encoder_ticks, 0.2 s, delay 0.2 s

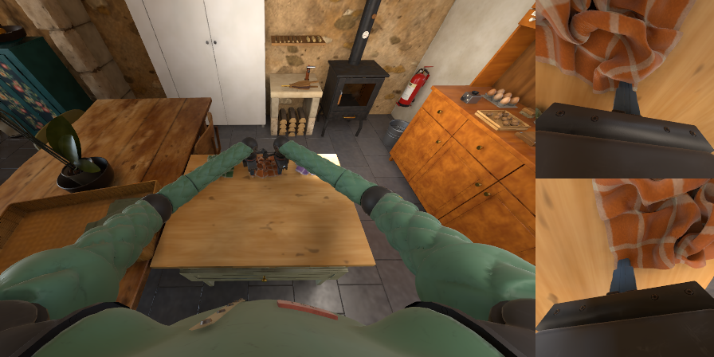R joints 48 19 -62 70 50 -85 -62, 865 -72 793, 0 0 -100, 97 26 0, 0. L joints 45 20 -57 72 46 -88 -34, 857 92 793, 0 0 -100, -97 -26 0, 0. Torso joints 854. Base. Head 0 50. Camera 144 0 1608, 64 0 -77, 0 -100 0
2597,2267,1337,2848,2612,1077,1342,0,2561,2274,1394,2871,2574,1050,1660,0,854,0,0,2048,2047,2616

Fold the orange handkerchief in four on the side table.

2576,2287,1345,2893,2603,1067,1398,0,2547,2299,1389,2913,2579,1049,1633,0,854,0,0,2048,2047,2616
